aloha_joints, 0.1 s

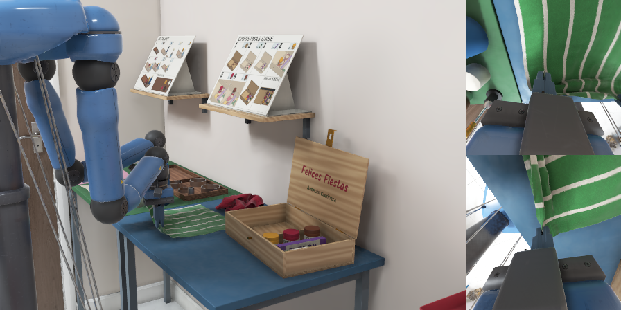R joints -35 -2 111 0 -109 -35, 357 -24 54, 0 0 -100, 94 -34 0, 3. L joints -7 6 104 0 -110 -14, 466 167 70, 1 0 -100, -36 -93 -1, 3. Torso joints 730. Base. Camera -522 -1534 662, 61 77 -21, 78 -62 -1
[-0.128, 0.113, 1.815, -0.005, -1.922, -0.247, 0.03, -0.604, -0.034, 1.934, 0.002, -1.899, -0.617, 0.03, 0.730, 0.000, 0.000, 0.000]

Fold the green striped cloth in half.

[-0.128, 0.114, 1.815, -0.005, -1.924, -0.234, 0.06, -0.601, -0.030, 1.932, -0.002, -1.900, -0.631, 0.00, 0.730, 0.000, 0.000, 0.000]
